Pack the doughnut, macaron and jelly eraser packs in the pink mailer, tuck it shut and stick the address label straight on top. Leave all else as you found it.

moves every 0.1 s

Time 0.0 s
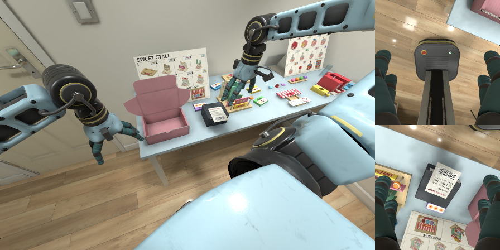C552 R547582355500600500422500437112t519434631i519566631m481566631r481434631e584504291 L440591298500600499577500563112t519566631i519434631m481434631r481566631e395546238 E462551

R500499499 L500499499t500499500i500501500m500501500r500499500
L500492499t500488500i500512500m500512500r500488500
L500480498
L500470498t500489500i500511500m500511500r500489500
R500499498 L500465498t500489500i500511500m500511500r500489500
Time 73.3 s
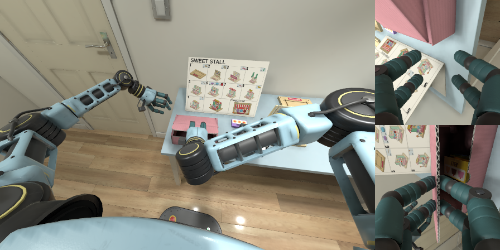C551 R505599318509557582494582443000t519493629i519505630m481505630r481493630e571545288 L469613367570571505429569516040t519528631i519472631m481472631r481528631e397570295 E512551

R501501499e486475499 L542538519491504491500
R502481510500500500500e501471495 L544532510494503494500
R503470517497500500500e511474492 L543525501
R504467520e515481492 L540518495
R504468523497500500500e515484492 L535514491
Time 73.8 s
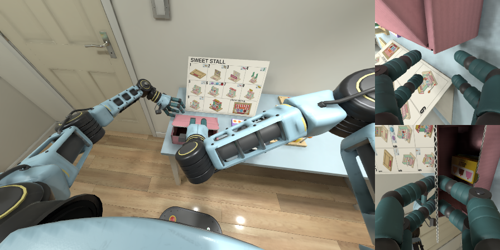C552 R505593321509555583494584445000t519493629i519505630m481505630r481493630e571535286 L486625372577564495437577513040t519528631i519472631m481472631r481528631e416577303 E512551

R504470525497500500500 L527509490
R504472527497500500500 L516505493
R503476524498500500500
R502485515
hold
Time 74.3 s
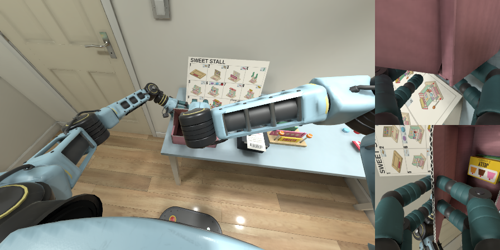C552 R506583332509559580494581441000t519492630i519504630m481505630r481492631e575531284 L493628370577564495437576513040t519528631i519472631m481472631r481528631e418579303 E512551

L500499498
R501498499
hold
hold
R501500499507500499500
R501501499514500498500
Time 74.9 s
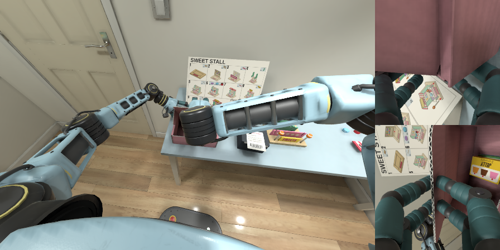C552 R507582332509558581494582443000t519491630i519504630m481505630r481492631e575531284 L493628369577564496437576513040t519528631i519472631m481472631r481528631e418579303 E512551

R501502498520500498500
R500502498522500498500
R500503497522500498500t500522487i500470478m500470478e477497504
R499504496522500497500e470491503
R500506494521500497500e464490502
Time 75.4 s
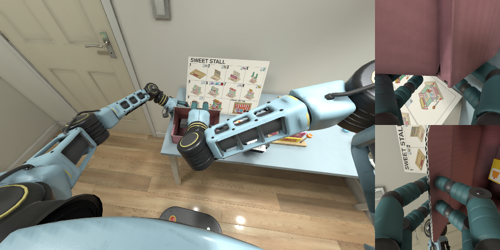C552 R507583332510531594496595469000t519490631i519503629m481504629r481491631e568530285 L493628369576564496437576513040t519528631i519472631m481472631r481528631e418579303 E512551

R500509493519500497500i500471479m500471479r500536474e462493502
R500512492513500498500e465495501
R500515492e469497500
R500517492503501500500e477502501
R500519494t500523486i500472480m500472481 Li500498500
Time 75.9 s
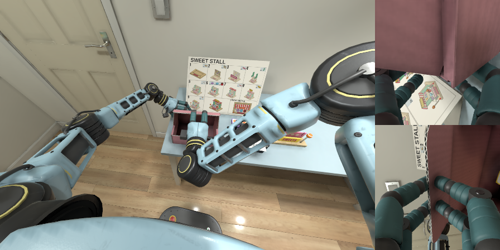C551 R506587329510513599498599487000t519490631i519503629m481503629r481491632e555527286 L493628370576564496437576513038t519528631i519474631m481472631r481528631e418579304 E512551

R501522498
R501524503 Li500497500
R502524508 Li500496500
R502521510
R502515508t500521488i500469477m500470477 Li500496500
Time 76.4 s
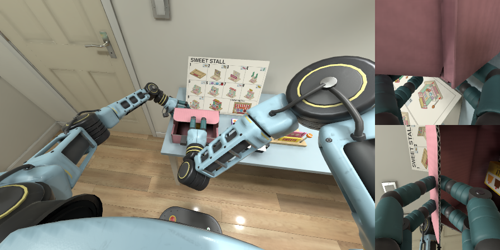C551 R506596330511512599498599488000t519493629i519505631m481506631r481493630e551533287 L493628370576564496437576512039t519528631i519473631m481472631r481528631e419579304 E512551

Rt500520489i500468476m500468476r500533476
Rt500519490i500466475m500467475 Li500496501
R501503501t500518490i500466474m500466474r500532478
Li500495501
hold
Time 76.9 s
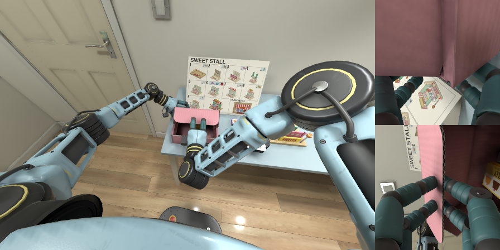C551 R507597331511512599498599488000t519494628i519506631m481507631r481494629e550534288 L493628370576564496437576513039t519528631i519473631m481472631r481528631e418579304 E512551

R501505500498500499500t500510495i500479488m500479488r500519490
R502510498498499499500t500501499i500498499m500498499r500502499
R502516498496499500500t500498500i500502500m500502500r500498500
R503519499494500500500t500496500i500504499m500504499r500497500
R503518501492500501500t500491501i500511499m500510499r500491501
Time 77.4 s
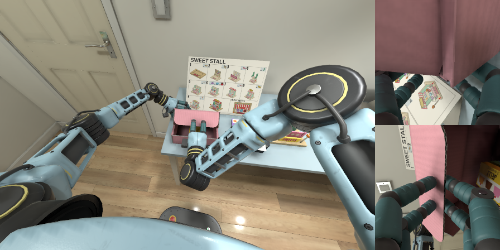C551 R507601330509514599498599486004t519490628i519511632m481511632r481490630e550536288 L493628370576564496437576513040t519528631i519472631m481472631r481528631e419579304 E512551

R502516504490500501500t500488502i500511499m500510499r500491501 Li500495500
R502514506489500501500t500488502i500509499m500509499r500491501
R502511508488500501500t500492502i500503500m500504500r500494501
R502508507490501501500t500501501m500501500r500496501
R501505505492500501500i500498500m500499500r500499500
